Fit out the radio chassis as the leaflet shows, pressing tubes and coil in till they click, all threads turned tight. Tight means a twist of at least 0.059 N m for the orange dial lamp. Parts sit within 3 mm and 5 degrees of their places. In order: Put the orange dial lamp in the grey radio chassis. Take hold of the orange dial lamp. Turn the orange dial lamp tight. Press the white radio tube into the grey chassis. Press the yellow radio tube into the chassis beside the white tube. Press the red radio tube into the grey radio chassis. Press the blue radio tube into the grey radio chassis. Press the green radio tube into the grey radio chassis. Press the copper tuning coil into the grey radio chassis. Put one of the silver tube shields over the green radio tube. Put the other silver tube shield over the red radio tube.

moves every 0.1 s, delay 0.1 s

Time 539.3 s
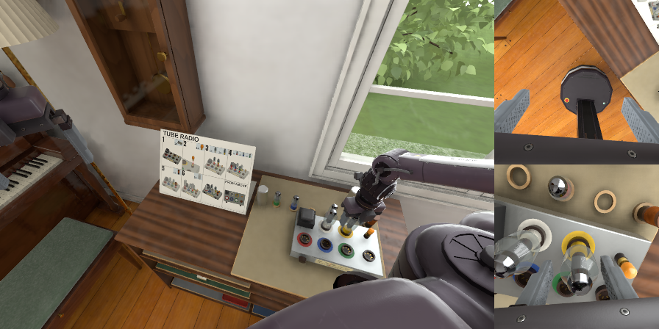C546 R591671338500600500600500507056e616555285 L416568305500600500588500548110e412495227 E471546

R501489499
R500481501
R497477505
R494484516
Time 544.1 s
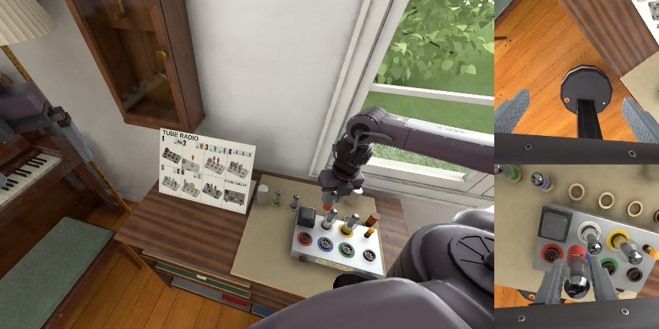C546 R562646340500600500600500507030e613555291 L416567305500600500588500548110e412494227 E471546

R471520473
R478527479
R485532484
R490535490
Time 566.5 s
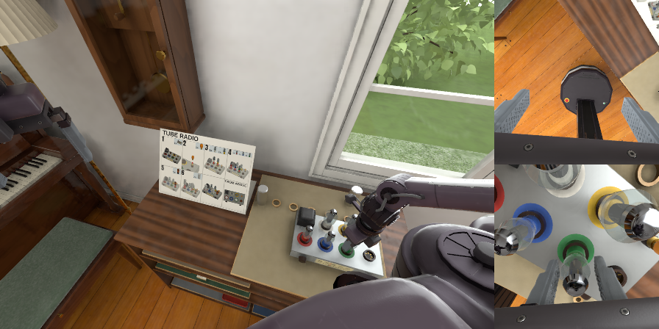C546 R586675319500600500591500541046e618552277 L416567305500600500588500548110e412494227 E471546

hold
R499499499
R499493499
R500485499e503500490
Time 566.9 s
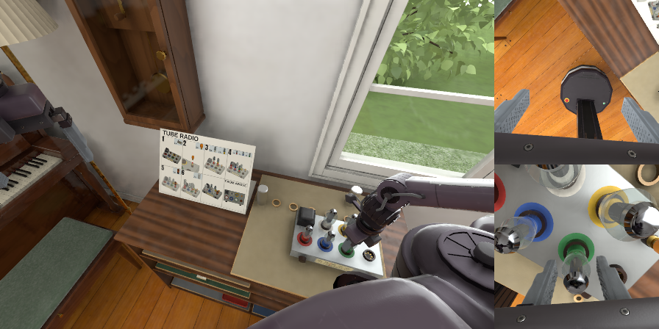C546 R586674319500600500591500541046e618552276 L416567305500600500588500548110e412494227 E471546

R501472499e504498482
R504462502e505496477
R515467510
R525477520
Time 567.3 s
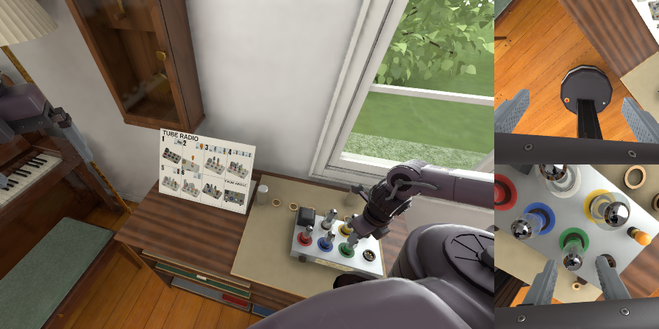C546 R589661322500600500591500541046e621551268 L416567305500600500588500548110e412494228 E471546

R533489528
R537498532
R539501532
R539502532
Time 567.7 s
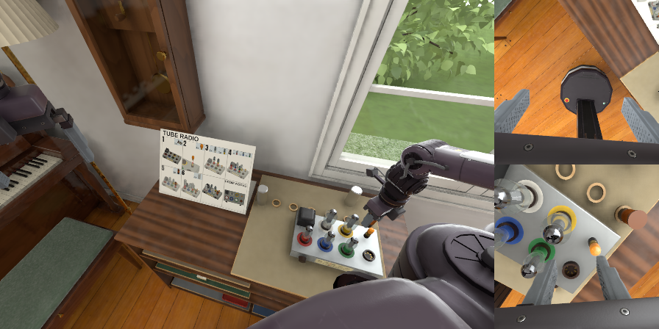C546 R605659335500600500591500541046e619551273 L416568305500600500588500548110e412494227 E471546

R537508530
R534516528
R526526521
R516533513
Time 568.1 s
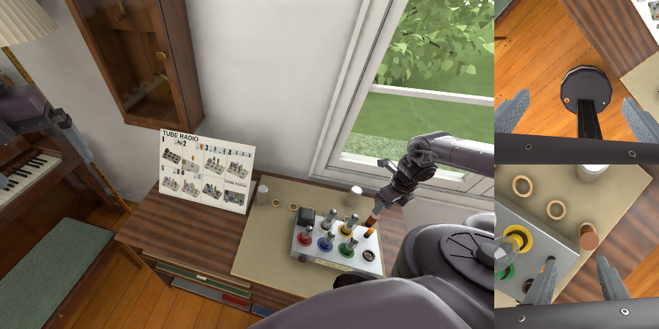C546 R619666348499600499591501541046e615555286 L416567305500600500588500548110e411494227 E471546

R508528506
R503518500
R500507497
R499501497
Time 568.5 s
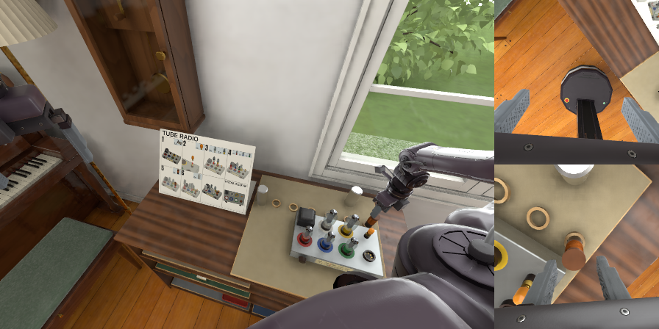C546 R621675350500600500591500541046e612557292 L416568305500600500588500548110e411494227 E471546

hold
hold
R498505499
R498512498
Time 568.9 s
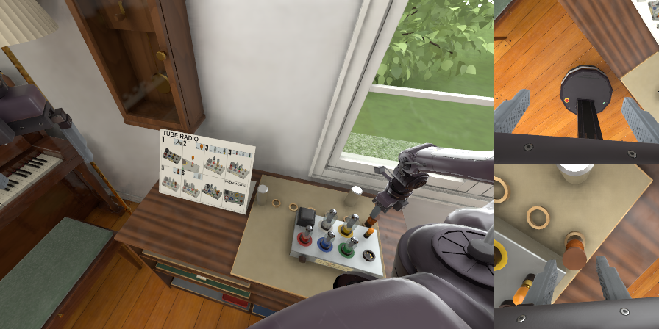C546 R621677350500600500591500541046e612557293 L416568305500600500588500548110e411494227 E471546

R498520498
R498525499
R499522498
R500514498
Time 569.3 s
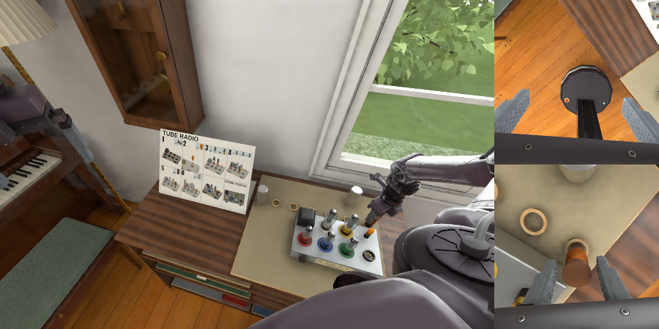C546 R621687349500600499591500541046e608561298 L416568305500600500588500548110e412494227 E471546

R500506498
hold
hold
hold
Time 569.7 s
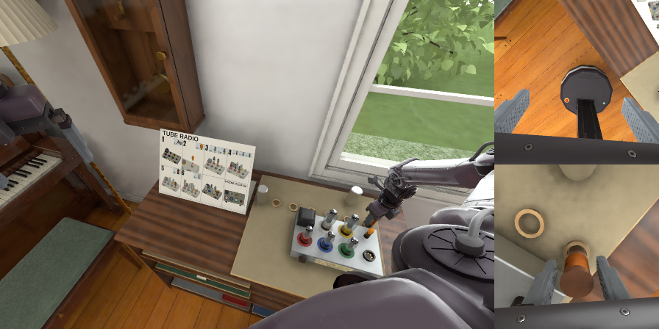C546 R621688349500600500591500541046e607562299 L416567305500600500588500548110e411494227 E471546

R499498499500500500470
hold
R500499499
hold
hold
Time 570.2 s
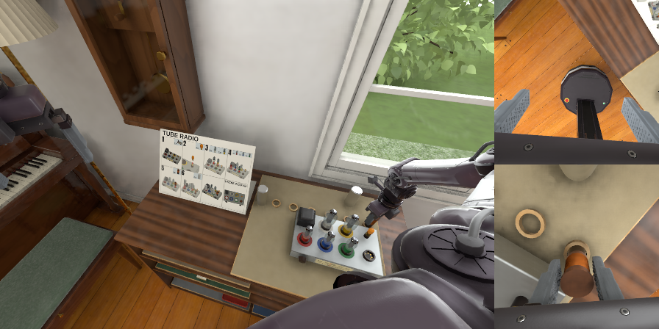C546 R621688349500600500591500541031e607562299 L416568305500600500588500548110e412494227 E471546

hold
R500498498
R500493499
R499485499
R499472499
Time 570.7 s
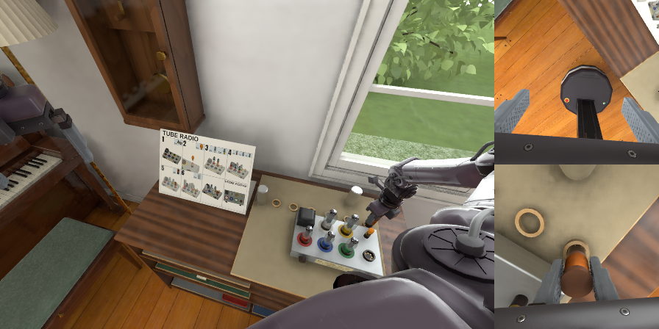C546 R621685349500600500591500541031e608561297 L416568305500600500588500548110e411494227 E471546

R499460497
R496454492e515488473
R492454485e516491468
R487461475
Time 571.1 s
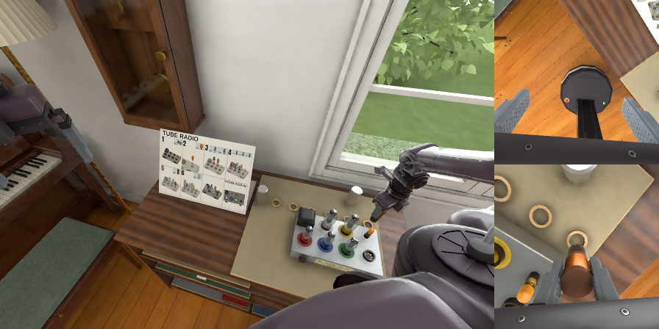C546 R620669347500600500591500541031e616554284 L416567305500600500588500548110e412494227 E471546

R482472465
R479484459
R477493456
R477500456e504495469
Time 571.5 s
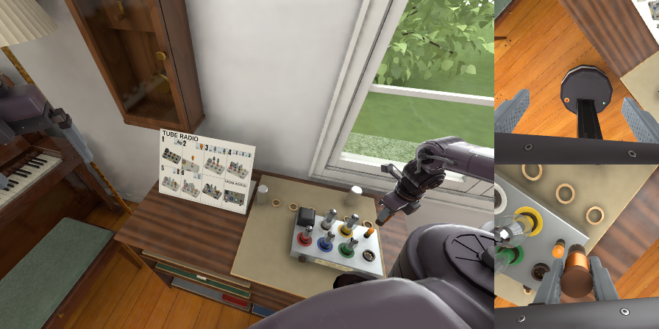C546 R612659332500600500591500541031e620550267 L416567305500600500588500548110e412494227 E471546

R478506458e503497472
R483516466
R488525478
R494524488
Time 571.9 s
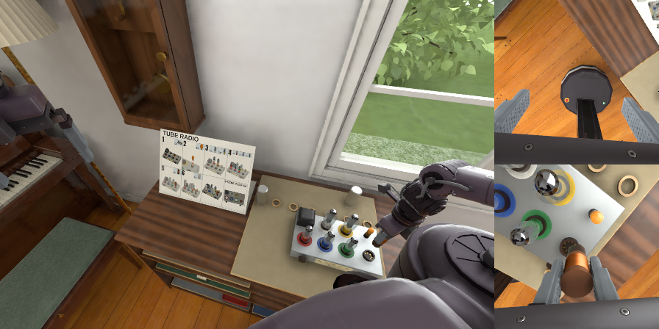C545 R604665317500600500591500541031e621550261 L416568305500600500588500548110e412495228 E471546

R498516495
R500507498
hold
hold
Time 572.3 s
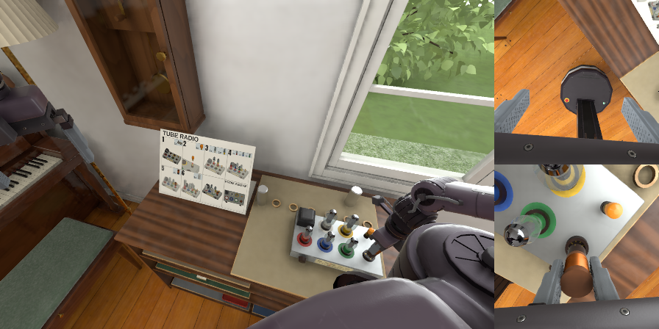C546 R603671314500600500591500541031e621550262 L416568305500600500588500548110e411495227 E471546

hold
R499502499
R499504500
R499506500
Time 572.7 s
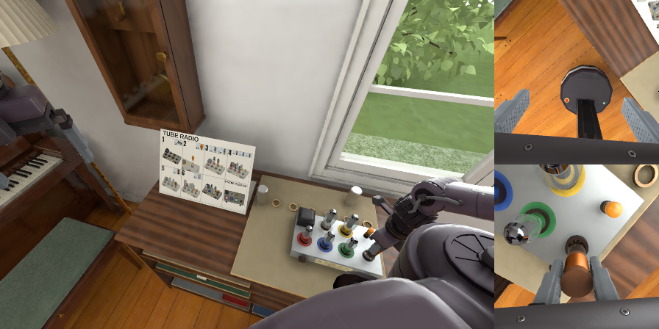C546 R603672315500600500591500541031e621551264 L416568305500600500588500548110e412495228 E471546

R500508499
R500509499
R500509498
R499508499
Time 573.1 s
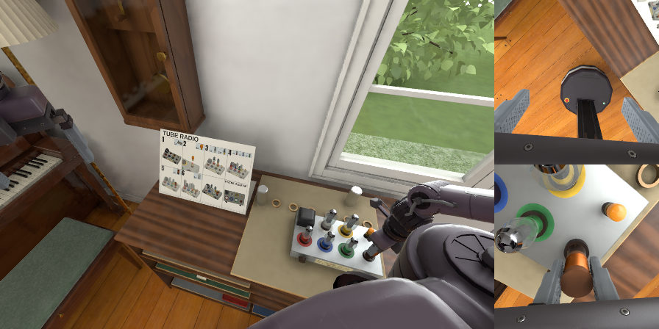C546 R603676315500600500591500541031e621552267 L416568305500600500588500548110e411495228 E471546

R499508498
R500509498
R500511498
hold
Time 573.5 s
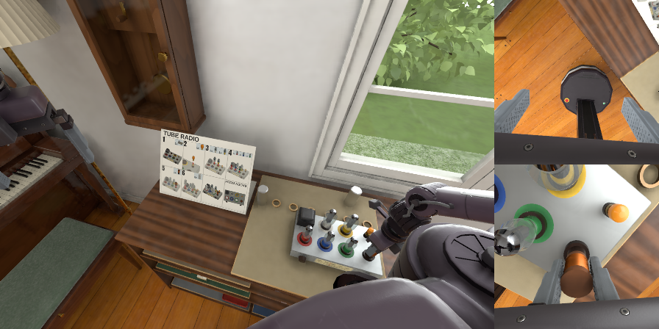C545 R604676316500600500591500541031e621552269 L416568306500600500588500548110e412495229 E471546

R499510498
R499506498e500505501
R500502498
R499499498
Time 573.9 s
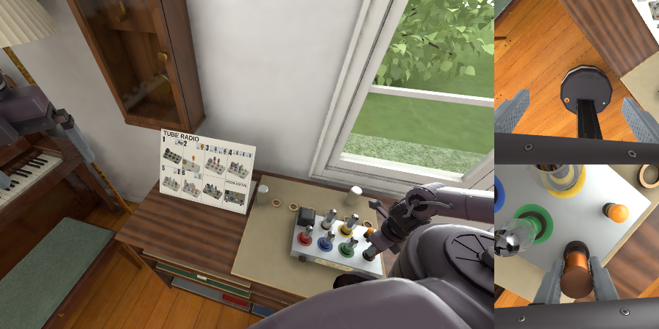C546 R603676315500600500591500541031e621552267 L416568305500600500588500548110e412494228 E471546

R499496498
hold
hold
R499496498500500500526
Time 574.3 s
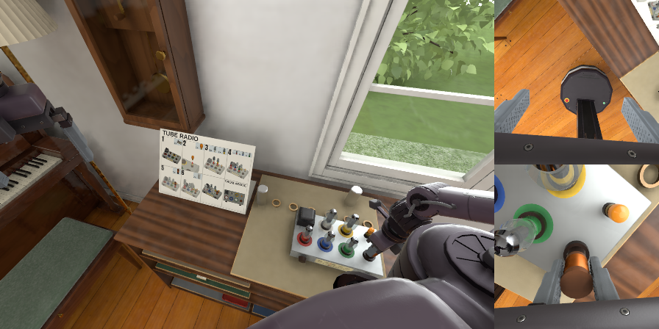C546 R603676314500600500591500541031e620552265 L416567305500600500588500548110e411494227 E471546

hold
hold
hold
R500498498
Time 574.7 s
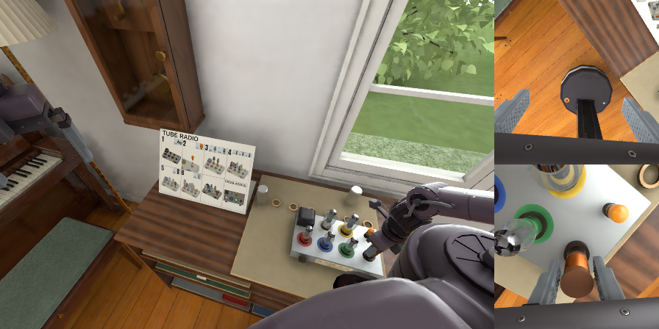C546 R603675315500600500591500541053e621552265 L416567305500600500588500548110e412494227 E471546

hold
hold
R500494499
R499486499
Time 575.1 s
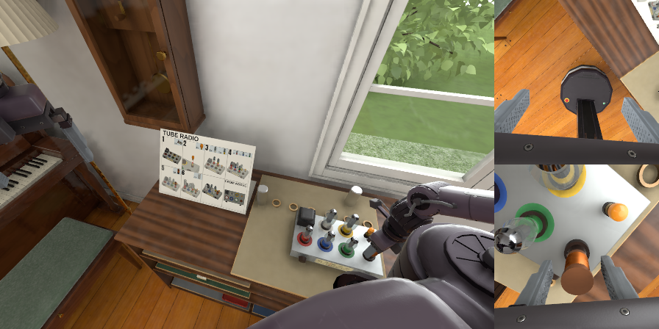C546 R603674315500600500591500541057e621551265 L416567305500600500588500548110e412494228 E471546

R499474501
R501467506
R503473519
R504484533
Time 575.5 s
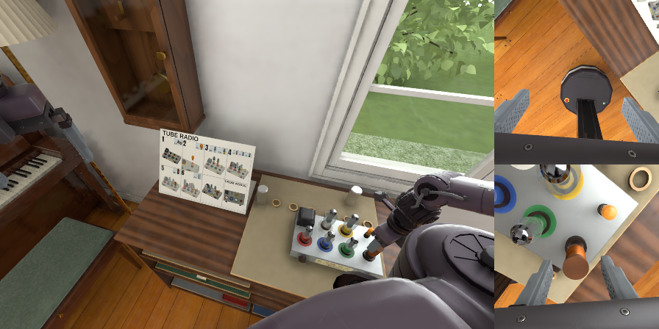C546 R603663317500600500591500541057e621549262 L416567305500600500588500548110e412494228 E471546

R505495543
R506503547
R506505548
R506504547
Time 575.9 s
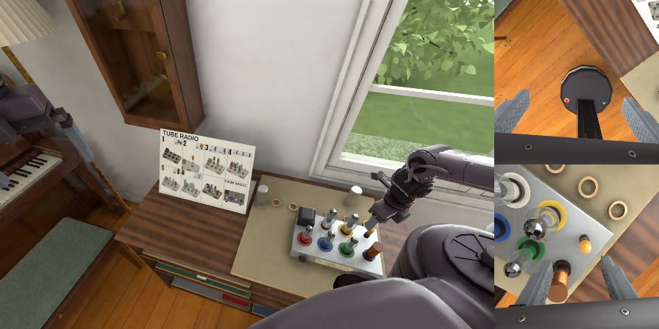C546 R606662337500600500591500541057e618553278 L416567305500600500588500548110e412494228 E471546

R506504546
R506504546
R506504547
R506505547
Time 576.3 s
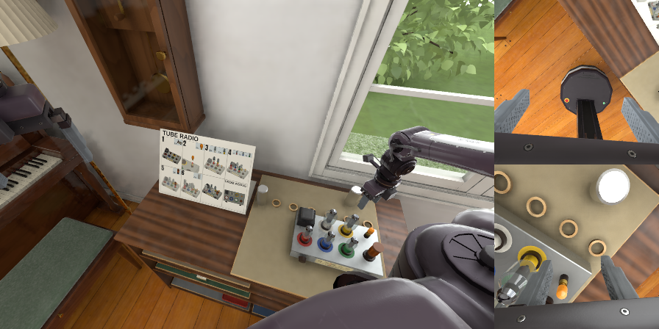C546 R609665358500600499591500541057e610558296 L416567305500600500588500548110e412494227 E471546

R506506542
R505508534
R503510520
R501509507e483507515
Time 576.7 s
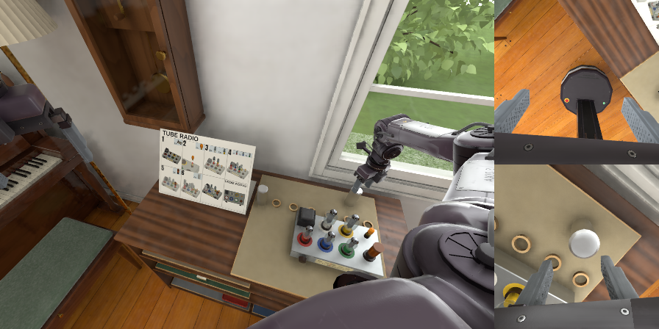C546 R611668375500600499591500541057e597564310 L416567305500600500588500548110e412494226 E471546

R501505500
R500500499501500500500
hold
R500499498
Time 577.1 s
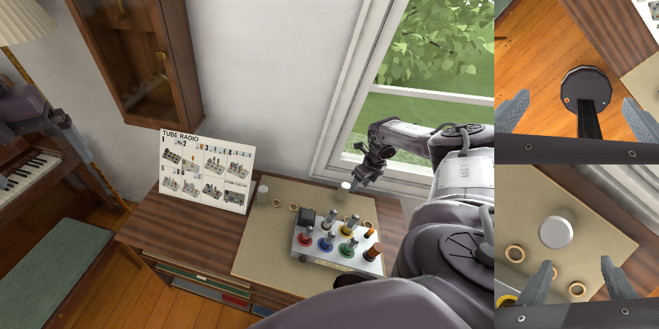C546 R611671377500600500591500541057e595565312 L416567305500600500588500548110e412494227 E471546

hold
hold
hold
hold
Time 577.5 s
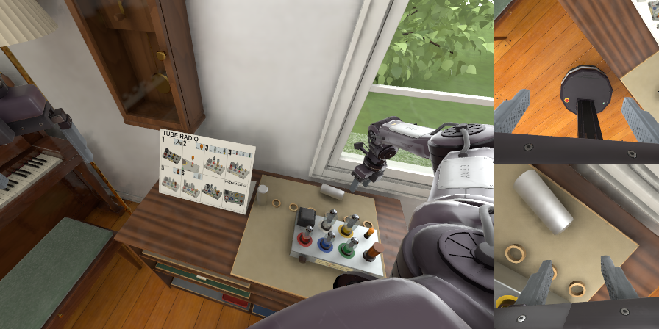C546 R611671376500600500591500541057e595565312 L416568305500600500588500548110e412494227 E471546

R497497500503496505506
R494495502507492509500
R494495502509490511500
R493495502509489512500
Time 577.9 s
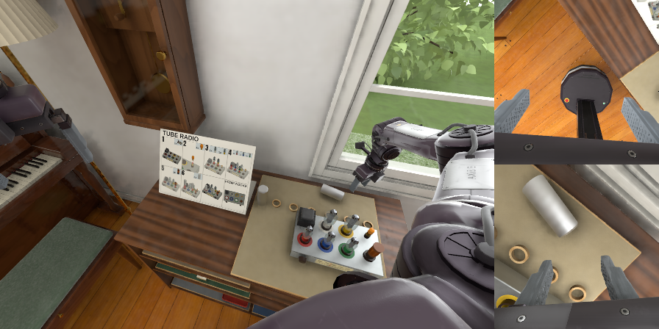C546 R610670378488599508586506550063e600563308 L416568305500600500588500548110e412494227 E471546

R493494503510488512500
R492493504511488512500
R492493503512489512500
R493494503513490511500
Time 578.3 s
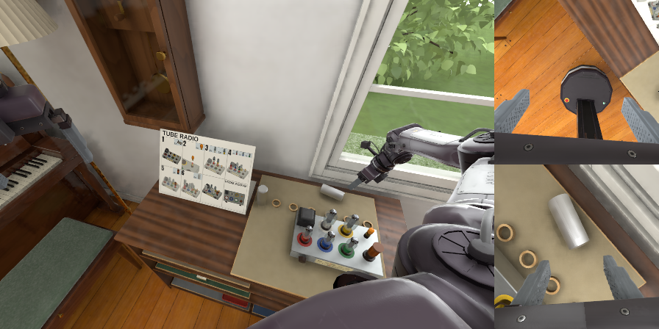C546 R607668380471594518576512564063e604562303 L416568305500600500588500548110e411494227 E471546

R494494503513490510500
R493493503513490511500
R493492503514491510500
R493492503514491510500
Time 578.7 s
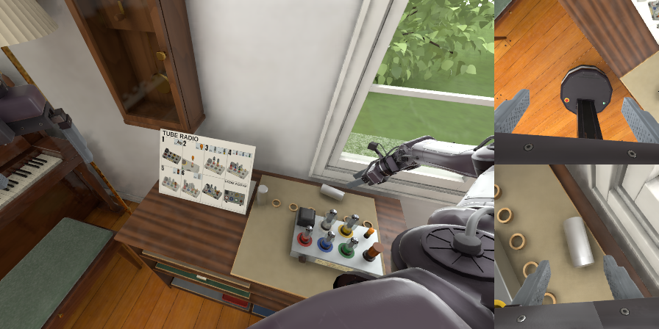C546 R604666382451582531562508578063e607563299 L416568305500600500588500548110e411494227 E471546

R493492503514492509500
R494494502512493508500
R496495500508496505500
hold
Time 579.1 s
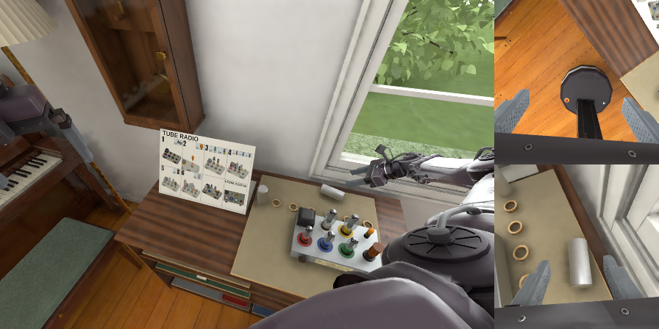C546 R601664383439570537553501585063e606568299 L416568305500600500588500548110e411494227 E471546

hold
hold
R499501498e497506503 L499502498e502503504
R499507499e497512503 L500508498e503509504
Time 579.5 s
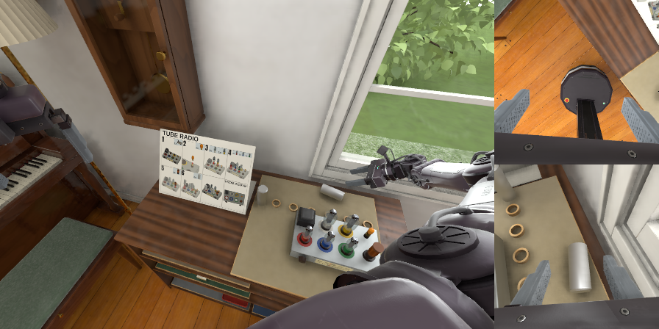C546 R601663383439569538553500585063e606568299 L416568305500600500588500548110e411495227 E471546

R499514499e498519502 L500515498e502517503
R500521498e498526502 L500522498e501522504
R500525499e496530502 L499526499e499524504
R499523499e497528502 L499524498e499523504
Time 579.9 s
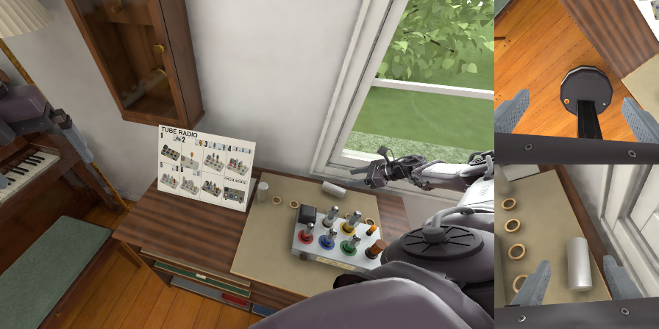C546 R601664384439569538553500585063e606569300 L416569305500600500588500548110e411495227 E471546

R499520498e498524501 L500520498e501521503
R500517498e499522501 L500519498e502520503
R500517498e499522501 L500519497e502520503
R499514499e500518501 L500515498e505519503
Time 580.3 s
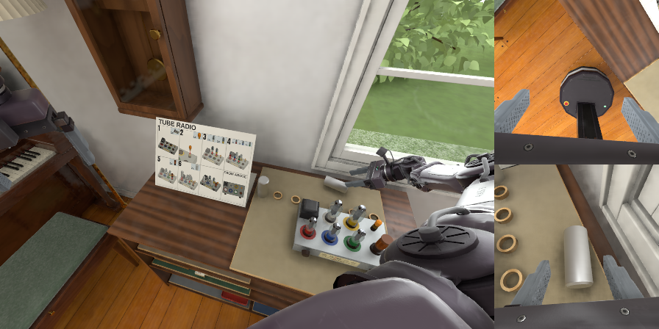C546 R601665383439569538553500585063e606571299 L416569305500600500588500548110e411496227 E471546

R499507499e501511500 L499507499e506512503
hold
hold
hold
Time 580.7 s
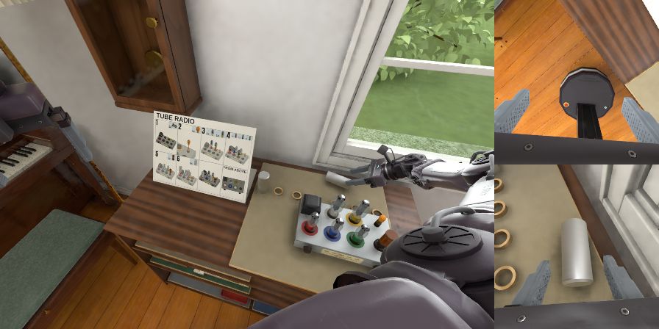C546 R601663383439569538553500585063e606568299 L416567305500600500588500548110e412494227 E471546

hold
R496504500
R493510501
R491514503 L500500498
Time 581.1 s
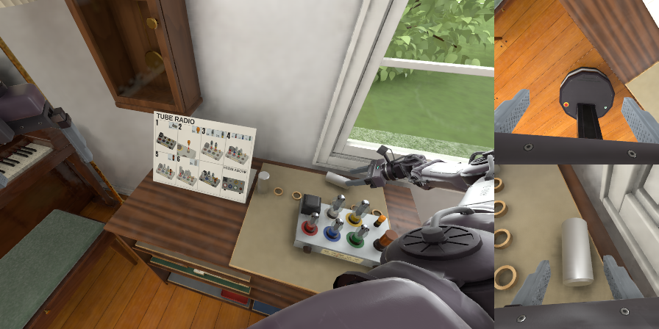C546 R600665384439569538553500585063e605570300 L416567305500600500588500548110e412494227 E471546

R490516504
R491515503
R493513502
R495510501
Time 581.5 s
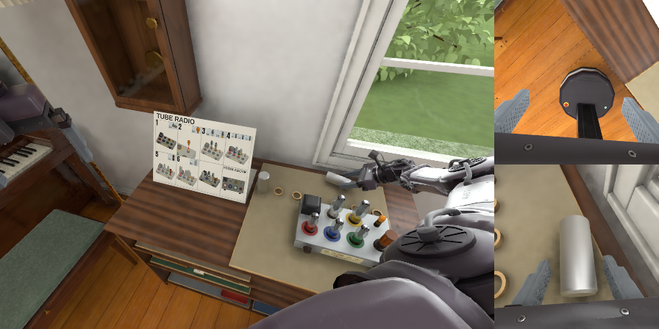C546 R597672386439569538553500585063e601577302 L416567305500600500588500548110e412494227 E471546

R495508501
hold
hold
hold
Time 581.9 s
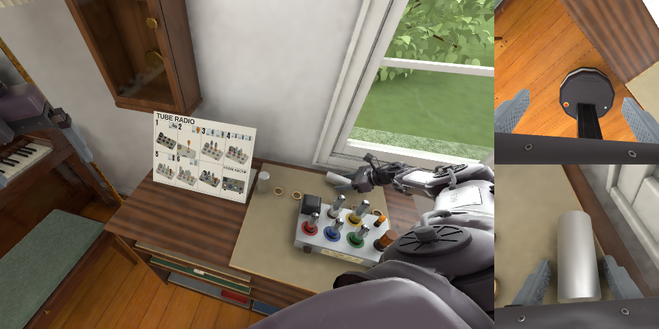C546 R596675387439569538553500585063e600580302 L416567305500600500588500548110e412494227 E471546

hold
hold
hold
R499498499
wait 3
R499498498500500500470
hold
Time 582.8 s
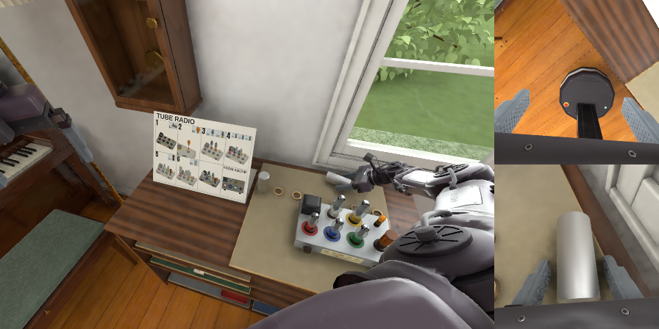C546 R595675387439569538553500585063e600580303 L416567305500600500588500548110e412494227 E471546

hold
R500499499
hold
hold
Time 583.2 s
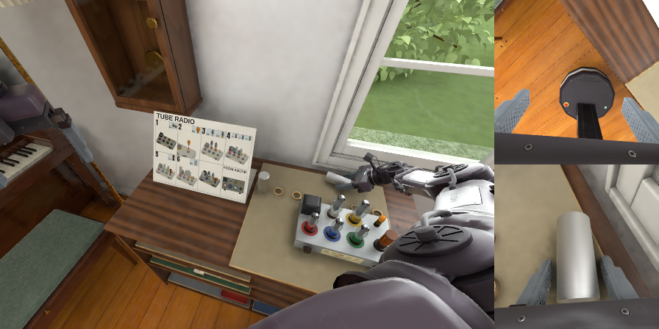C546 R596675387439570538553500585042e599580303 L416567305500600500588500548110e412494227 E471546

hold
hold
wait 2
R499496498 L500498498
R499490498e498495501 L500492498e502493504
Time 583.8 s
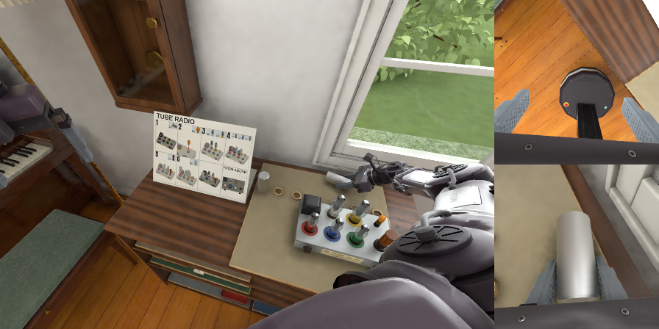C546 R596675387439569538553501585042e600580303 L416567305500600500588500548110e412494227 E471546

R500482499e497488502 L499484498e502484504
R499476498e498480501 L499477498e502479504
R499472498e501475501 L499473498e504478504
R499473498e500477501 L500475498e504479504
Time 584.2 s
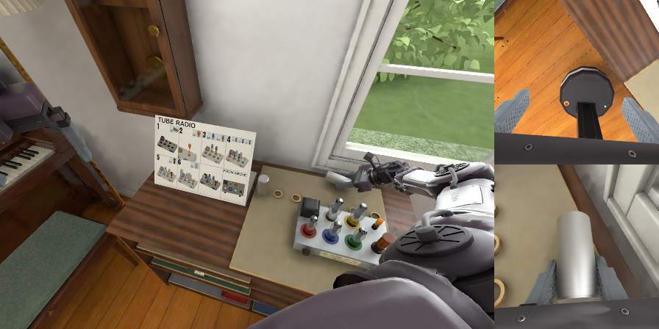C546 R596674387439570538553500585042e600577302 L416566305500600500588500548110e412493227 E471546

R499477498e498482501 L500479498e502480504
R499479498e497484501 L500481498e501480504
R499479498e497484501 L499480499e501480504
R499482499e495488502 L499483498e499481504
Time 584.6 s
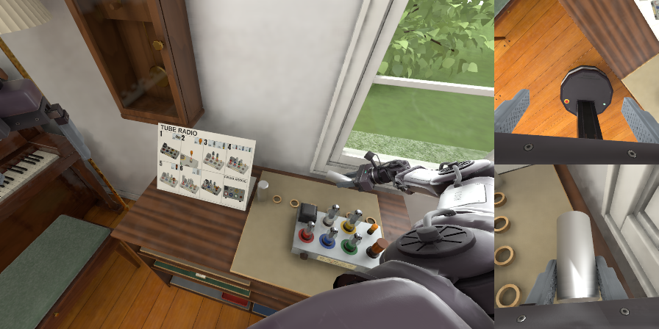C546 R595673387439569538553501585042e600577302 L416566305500600500588500547110e412493227 E471546

R499489498e493496502 L499491498e498487504
Re495502502 Le500496504
L500500498
hold
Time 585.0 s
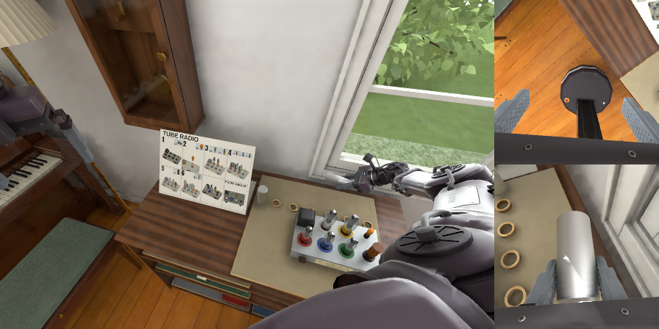C546 R595675387439570538553501585042e599580303 L416568305500600500588500548110e412495227 E471546

L500498498
hold
R499494496502498498500
R498489492506495495500
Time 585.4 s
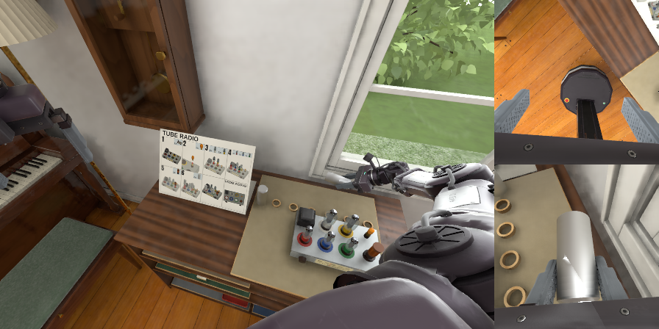C546 R595675387439570538553500585042e600578303 L416567305500600500588500548110e412494227 E471546

R497481487510492492500
R497475481513489489500
R497472475515487486500
R495471472515485484500
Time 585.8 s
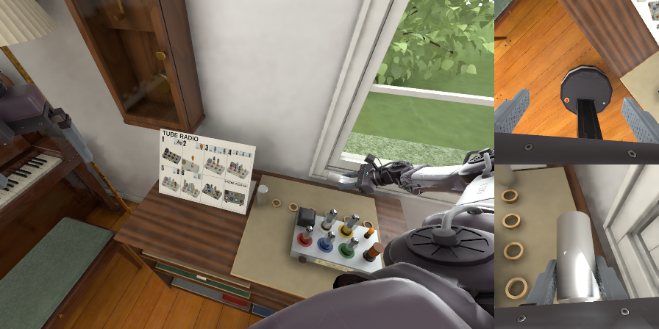C546 R595667381444571542539479589042e610560294 L416567305500600500588500548110e412494227 E471546

R494469472515483483500
R494468474516483483500e512468468
R494470475516483483500e507468473
R494472475515483483500e505472472
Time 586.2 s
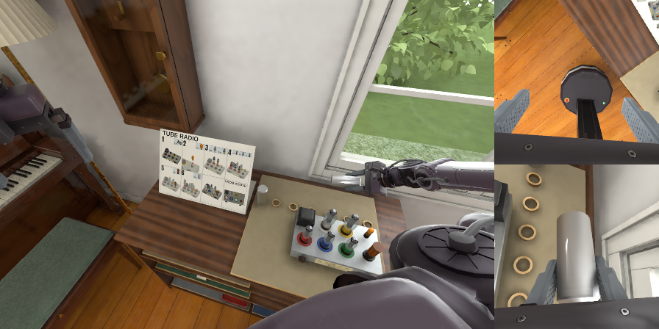C546 R593653369452574547508451586042e617545279 L416567305500600500588500548110e412494228 E471546

R494474476514483483500e502474475
R495478475514483482500e499475479
R496483474513484482500
R496487474513484482500
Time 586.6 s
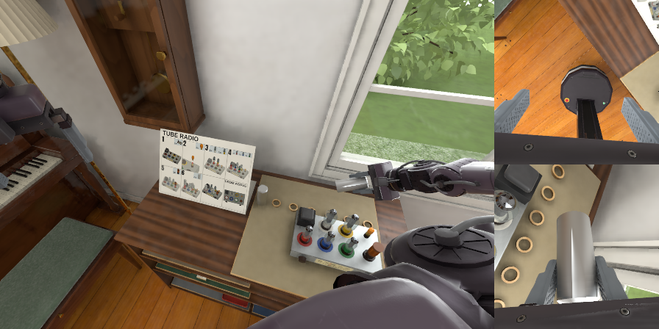C546 R591643359460576552472436571042e617533268 L416567305500600500588500548110e412494227 E471546

R495491475513483481500
R495494475512483480500
R496496474511484480500
R496498474511484480500
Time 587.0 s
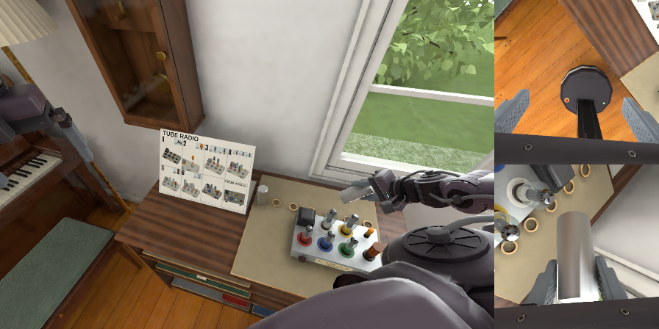C546 R589640348469576558437438548042e614524263 L416567305500600500588500548110e412494228 E471546

R495499474510483480500
R495500474510483480500
R496501474509484479500e497494498
R496502474509484479500e499497499
